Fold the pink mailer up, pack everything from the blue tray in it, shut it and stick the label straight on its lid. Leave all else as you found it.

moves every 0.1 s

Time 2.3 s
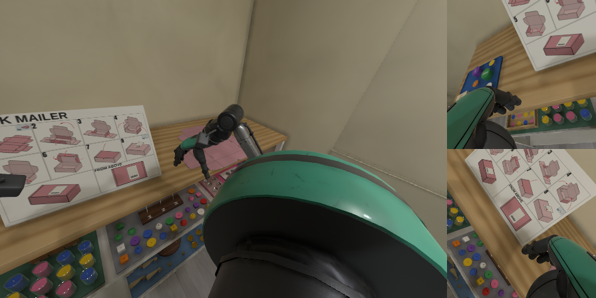C531 R483575345500600501409499542096t515488623i521606624m504606625r487607622l472604602e559588316 L407582275500600500590500457096t515512623i521394624m504394625r487393622l472396602e440592204 E435528

hold
E509502
E530506
E562513
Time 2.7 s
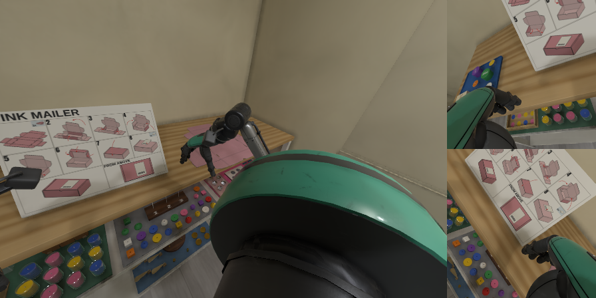C532 R491574346500600501413499549096t515488623i521606624m504606625r487607622l472604602e565587312 L411581281500600500587500451096t515512623i521394624m504394625r487393622l472396602e439592209 E439529

E595519
E622525
E639528
E644529
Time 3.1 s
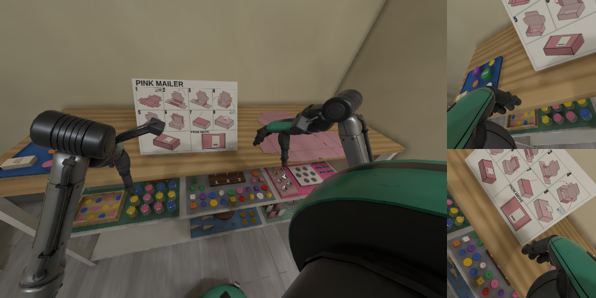C541 R551571336500600501448499586096t515488623i521606624m504606625r487607622l472604602e598584270 L449578320500600500551500414096t515512623i521394624m504394625r487393622l472396602e437588243 E469535

E636528
E617524
E588518
E553510
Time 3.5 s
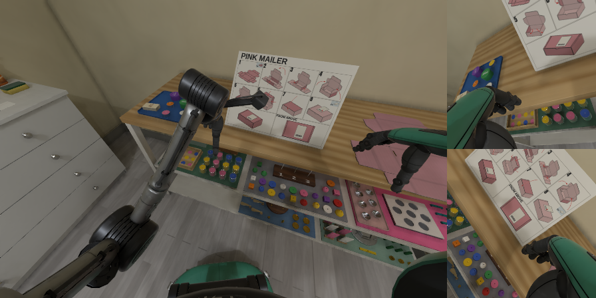C548 R595569301500600501494499600096t515488623i521606624m504606625r487607622l472604602e606582220 L498576334500600500505500400096t515512623i521394624m504394625r487393622l472396602e452586272 E497541

hold
hold
hold
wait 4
Li499500500m500507500r500502500
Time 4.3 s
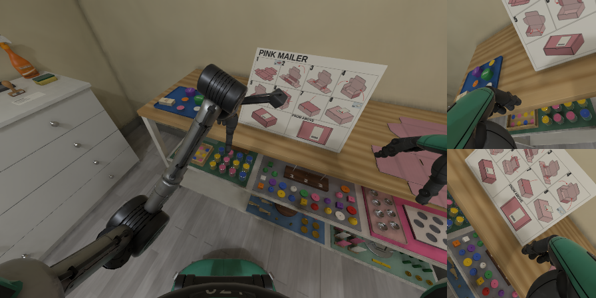C548 R599568296500600501500499600096t515488623i521606624m504606625r487607622l472604602e606581215 L504575334500600500500500400096t515512623i521394624m504394625r487393622l472396602e454586274 E500541

Li497500500m500533494r500520501l501508504
Li495500500m501556473r501552487l503537506
Li495500500m502551457r502563458l507561486
Lm502528460r502543447l506554461
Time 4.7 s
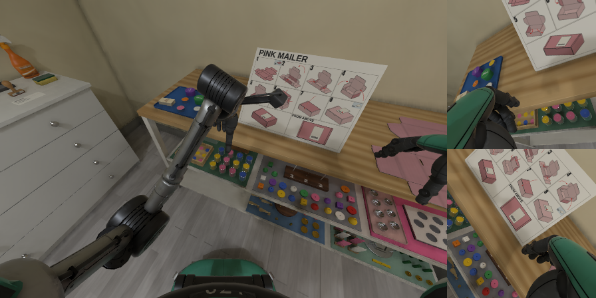C548 R599568296500600501500499600096t515488623i521606624m504606625r487607622l472604602e606581215 L504575334500600500500500400075t515512623i517395624m505448601r488445608l474434608e454586274 E500541

Lm501508478r502515460l505528455
Lm501503491r501501486l501504473
Lm500501495r500500498l500500491
Lm500500496r500500498
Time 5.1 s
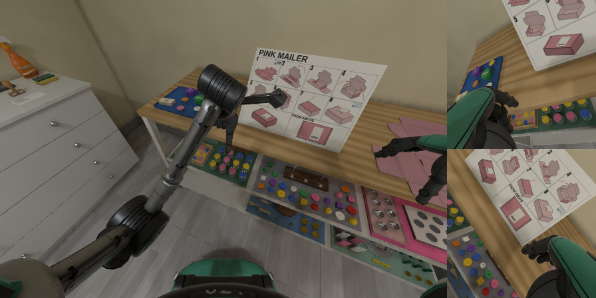C548 R599568296500600501500499600096t515488623i521606624m504606625r487607622l472604602e606581215 L504575334500600500500500400072t515512623i515395624m506457577r490460570l479461564e454586274 E500541

Ll500500498
Ri499500500m500491500r500498500
Ri497500500m500470494r500475500l501490505 Lr500500498l500500498
Ri495500500m501447474r501445484l504460505 Ll500500498
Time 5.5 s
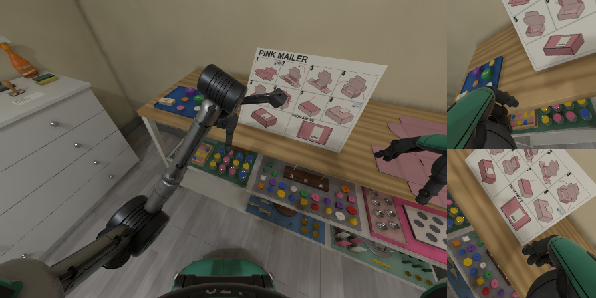C548 R599568296500600501500499600093t515488623i519606624m504585623r487591622l472599605e606581215 L504575334500600500500500400072t515512623i515395624m506456575r490460567l479461561e454586274 E500541

Ri495500500m502449453r502440459l507438484
Rm502469457r503461446l506448457
Rl503475456
Rm501499492r501499484l500497475
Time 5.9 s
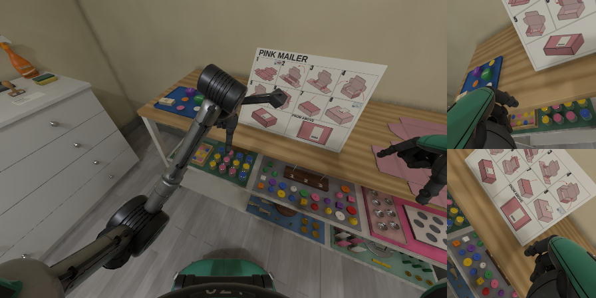C548 R599568296500600501500499600072t515488623i515605624m506543576r490540568l479538566e606581215 L504575334500600500500500400072t515512623i515395624m506456575r490460566l478461560e454586274 E500541

Rr500501496l500500493
Rm500500499r500500499l501500498
Rr500500499l501500498
hold
Rl500500498
R499502508501495500500t500505501i500495501l500500498e506494499 L496500500501505500500i500504501e489501501
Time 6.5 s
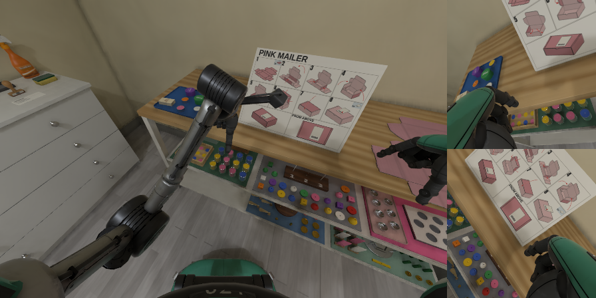C548 R599568297500600501499499600072t515488623i515605624m506544574r490540566l479539561e606581215 L504575334500600500499500400072t515512623i515395624m506456575r490460566l478461560e454586274 E500541

R497505523501486501500e515485501 L488502500501515499500t500495502i500508503m500500499l501500499e469501502
R488508527502479502500t500508501i500491501e514486506 L482503500501522498500t500498501i500507502m500501500e455500502
R474509519503477502500t500504501i500496501 L480502501502524498500t500496501i500504501m500501500e450497500
R465509511503478501500t500513502i500486502m500500499r500500499l500501499 L480503500502525498500t500494501i500504500m500500501e454497496
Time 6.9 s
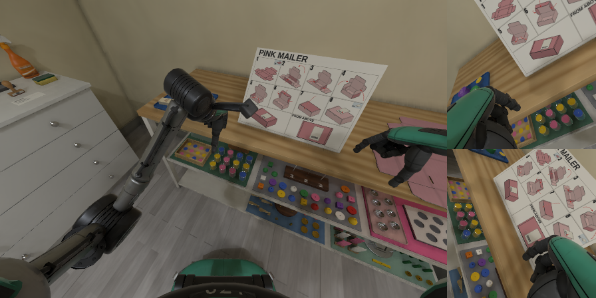C548 R592572306498600503469497595060t515496625i515597625m506544574r490540566l479539560e611577216 L496577334502600502467503405064t515509624i515403626m506457574r490460566l479461559e437586275 E500541

R462508507503478502500t500502500i500497500m499500500 L480502499501525498500
R462508505503477502500t500506499i500493496m500500501 L480503499501525498500t500490500i500503499m500499500
R461508504503477502500t500504496i500495491m500500501 L481503500502525498500t500491500i500503500
R461509503503477502500t499509490i500489484r500500501l500500501 L481503500502524498500i500508494
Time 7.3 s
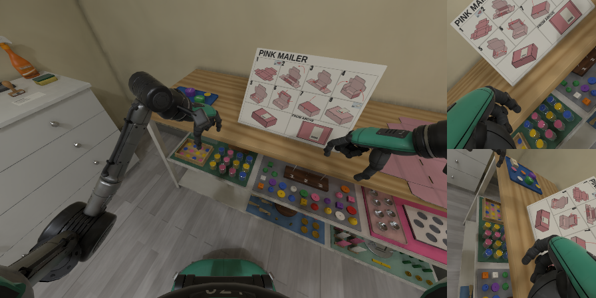C548 R575576308494600505439493579045t515505623i515585620m506543575r490540565l479540559e612576220 L488578334505600503435506424050t515497625i515407625m506456574r490460566l479461559e424586271 E500541

R462509503502477502500t500511484i500496492 L480504500501524498500t500497497i500505497
R464508506502477502500t501510485i501495490 L480504500501524498500t500494492i500506493
R467508509503477503500t501508491i501496495 L481503500501524498500t500493489i500504492
R468509511503477503500t501507496i501490496 L481503500501524498500t500492486i501509486
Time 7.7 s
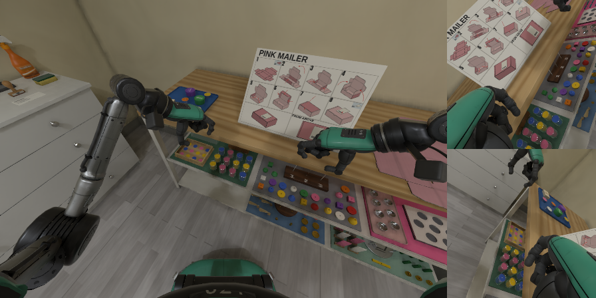C548 R560580311490599505417489554028t516517607i516577608m506543575r490540566l478539560e614574228 L480580334509600502412509453038t516489616i515417616m506456574r490460566l479461559e417584269 E500541

R468509512503477502500t501508499 L481503501501524498500t500496491i500504492
R475506510502482502500t500508498i501493498m500500498r500500498l500500498 L481504501501524498500t500495493i500504494
R488502504t500499500i500498500m500500499r499500500l500499500 L481504500502524499500t500495496i500504498
R497500500t500499500i500498500 L481503500502524499500t501490497i501510498
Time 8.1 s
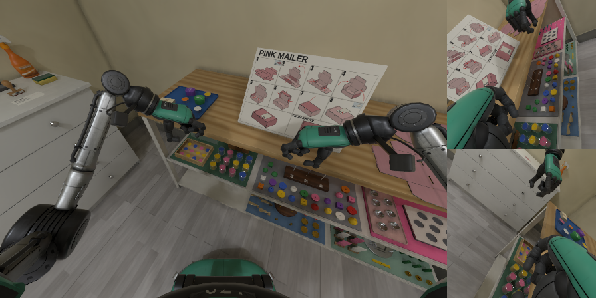C548 R552582314487599505408487536019t517523606i517570607m506544574r490540566l478539559e614572238 L472582334512599501402512487028t516483607i516424608m506456574r490460566l479461559e413581269 E500541

Rt500499501m500500501r500500501 L481502499501524498500t500497500i500503499m500500499e493487509
Rt500503500 L486502500501519499500t501488497i502511496m500500497r500499498l500500498e490487508
Rt500507498i501493498m500500499r500500499l501501499 L493502500500509500500t500499500i500503500m500501500r500499500l500499500
Rt501514495i502486494m500500497r500500497l501500497 L498501500t501499500r500500501l500500501
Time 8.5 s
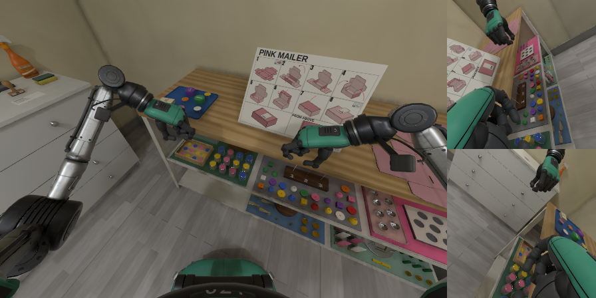C548 R552582314487599505408486536013t517526606i518566607m506543574r490540566l479539559e614572238 L467582334514599498401514509015t516475606i517432606m506457573r490459565l479461559e410577272 E500541

Rt500501500i500499500m501500500r500500499l501500500 L500499500500500500500t501502501m500500502l500500501
Ri499506502m500500502r500500501l500500501 Lt501496498i501506498m500500499r500500499
R500500500t500493503m500500502 Lt501487495i502513494m500500497r500500497l500500497
Lt500500501i500499500m500500501r499500500l501500500 B500499500
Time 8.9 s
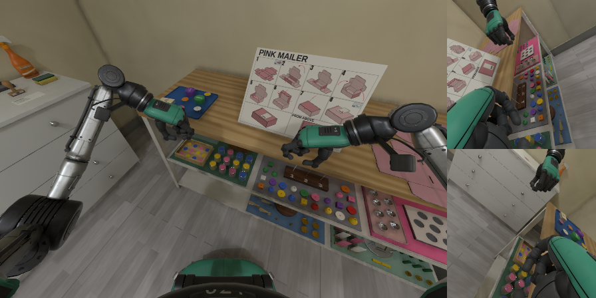C548 R552582314487599505408486536015t517526606i517568607m506543574r490540566l479539560e614572238 L467582334514599499401514509005t518469604i519440604m506457572r490460564l479461558e410577273 E500541

Lt500504502i499494503m500500502r500500501l500500501 B500496499
B499491498
B498486498
B498481497
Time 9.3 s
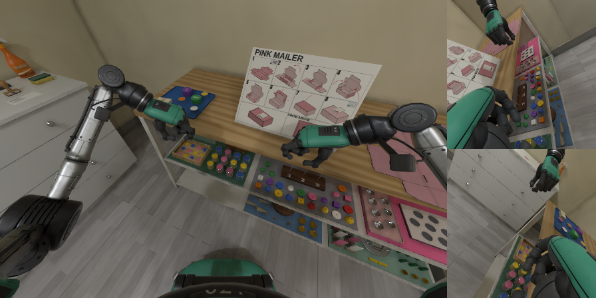C548 R552582314487599505408486536016t517525607i517569607m506543574r490540566l479539560e613572238 L467582334514599499401514509016t517475606i517431608m506457575r490460566l478461560e409577273 E500541

B498477496
B497473495
B496468495
B496464494
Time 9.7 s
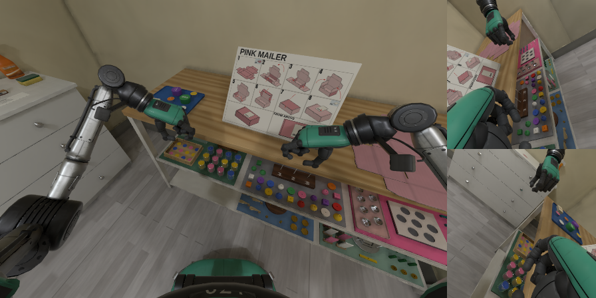C548 R552582314487599505408486536016t517525607i517569607m506543574r490540566l479539560e613572238 L467582334514599499401515509016t517475606i517431608m506457575r490460566l478461560e409577272 E500541

B496460493
B496457493
B495454492
B494451491
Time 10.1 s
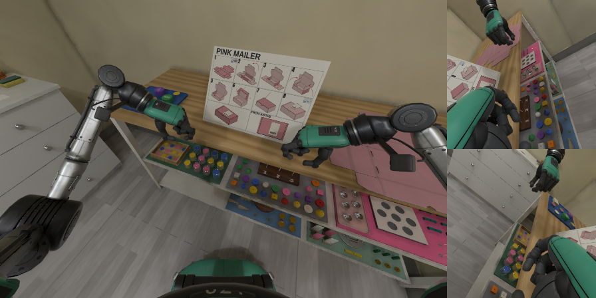C548 R552582314487599505408486536016t517525607i517569607m506543574r490540566l479539560e612572238 L467582334514599499401514509016t517475606i517431608m506457575r490460566l478461560e407577272 E500541

B494448491
B494446491
B494444491
B494442491
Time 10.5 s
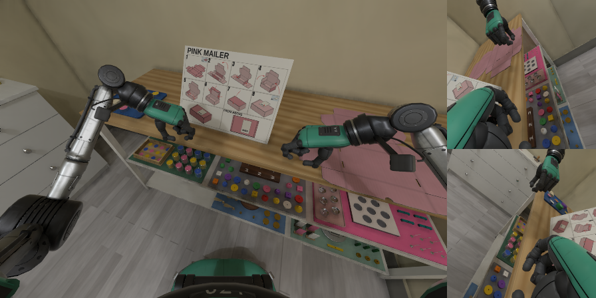C548 R552582314487599505408486536016t517525607i517569607m506543574r490540566l479539560e611572238 L467582334514599499401514509016t517475606i517431608m506457575r490460566l478461560e407577273 E500541

B494441490
B494441490
B493441490
B493441490
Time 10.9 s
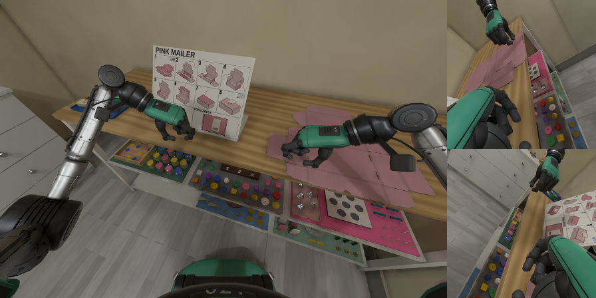C548 R552582314487599505408486536016t517525607i517569607m506543574r490540566l479539560e611572239 L467582334514599499401514509016t517475606i517431608m506457575r490460566l478461560e407577272 E500541

B494441490
B494441490
B494443490
B494445490
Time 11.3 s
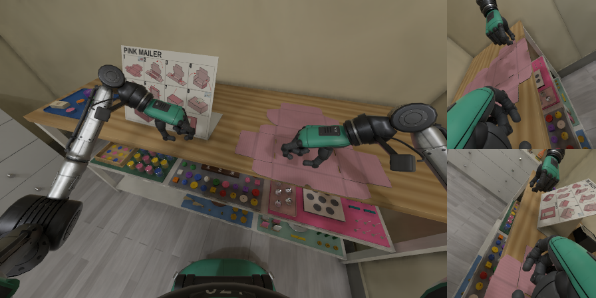C548 R551582314487599505408486536016t517525607i517569607m506543574r490540566l479539560e610572238 L466582334514599499401514509016t517475606i517431608m506457575r490460566l478461560e406577272 E500541

B494447491
B494449492
B495452492
B495455492
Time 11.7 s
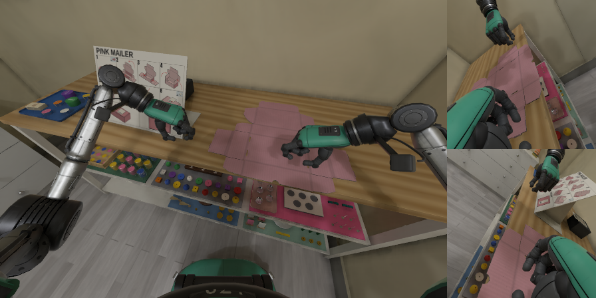C548 R552582314487599505408486536016t517525607i517569607m506543574r490540566l479539560e611572239 L467582334514599499401514509016t517475606i517431608m506457575r490460566l478461560e407577273 E500541

B495458492
B496461493
B497466494
B497470495
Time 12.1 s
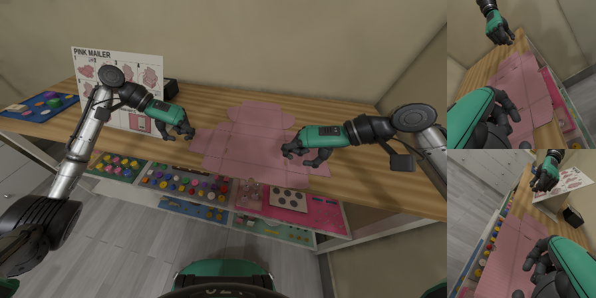C548 R551582314487599505408486536016t517525607i517569607m506543574r490540566l479539560e612572238 L466582334514599499401514509016t517475606i517431608m506457575r490460566l478461560e408577273 E500541

B497474496
B498478497
B498483497
B498488498
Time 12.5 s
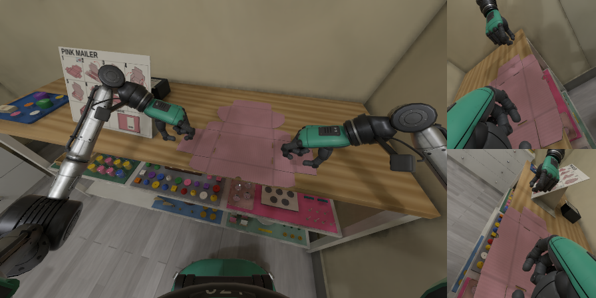C548 R551582314487599505408486536016t517525607i517569607m506543574r490540566l479539560e613572238 L466582334514599499401514509016t517475606i517431608m506457575r490460566l478461560e409577273 E500541

B499493499
hold
hold
hold
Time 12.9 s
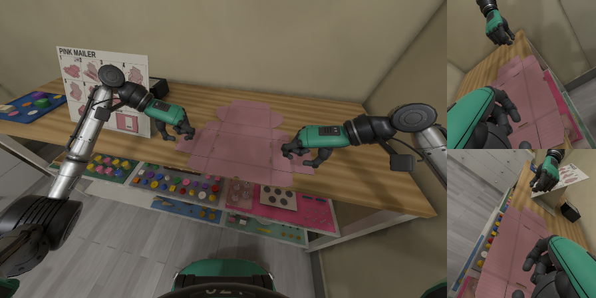C548 R552582314487599505408486536016t517525607i517569607m506543574r490540566l479539560e614572238 L467582334514599499401514509016t517475606i517431608m506457575r490460566l478461560e410577273 E500541

hold
hold
R505515501 L506514501
R510529503 L510529503
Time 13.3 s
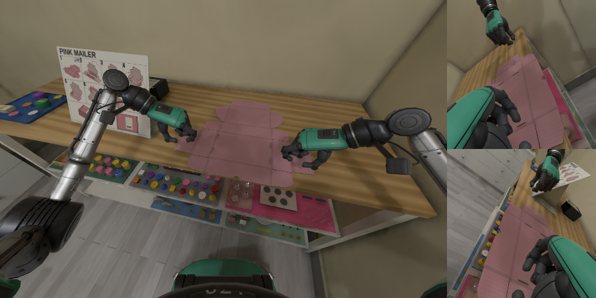C548 R553586315487599505408486536016t517525607i517569607m506543574r490540566l479539560e614573237 L468586334514599499401514509016t517475606i517431608m506457575r490460566l478461560e411578272 E500541

R512535504 L512535504
R511532504 L511531504
R507520501 L508519502
hold
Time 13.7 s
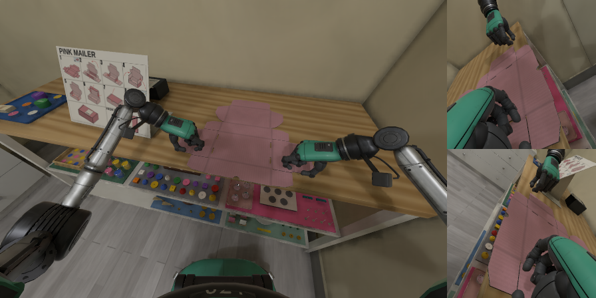C548 R557597316487599505408486536016t517525607i517569607m506543574r490540566l479539560e612576232 L472597336514599498401514509016t517475606i517431608m506457575r490460566l478461560e413581270 E500541

R500500500 L500500500
hold
R500501500 L499502500
R501510500500499500500 L497511499
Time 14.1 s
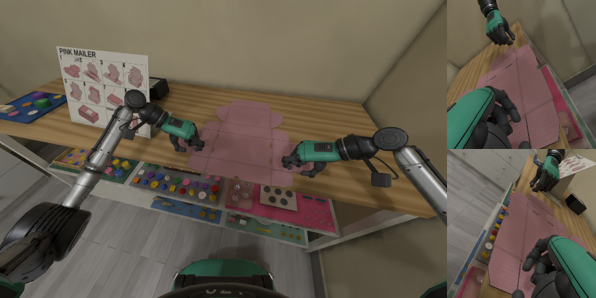C548 R557598316487599505408486536016t517525607i517569607m506543574r490540566l479539560e612576232 L472598336514599499401514509016t517475606i517431608m506457575r490460566l478461560e413581270 E500541

R501518501 L494521498
R501519501 L495521499
R500515500 L498516500
R500512499 L500512500
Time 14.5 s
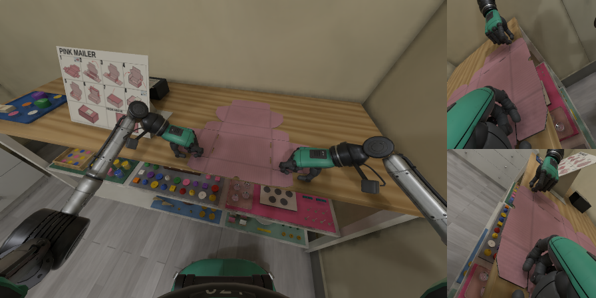C548 R557606316487599505408486535016t517525607i517569607m506543574r490540566l479539560e611578230 L470606335514599499401514509016t517475606i517431608m506457575r490460566l478461560e413583267 E500541

R500509499 L500510499
R500505500
hold
hold
